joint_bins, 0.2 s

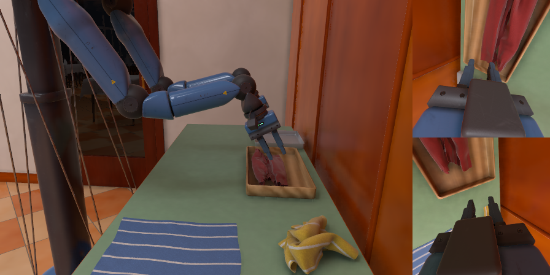R joints -13 25 78 -6 -75 -77, 678 -99 156, 47 0 -88, 88 0 47, 32. L joints -2 21 84 -1 -77 -89, 666 203 155, 47 0 -88, -88 1 -47, 32. Torso joints 729. Base. Camera 578 -983 468, -12 95 -29, 99 13 -1

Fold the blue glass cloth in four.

128 129 127 128 128 128 87 128 128 127 128 128 128 88 128 122 93 128
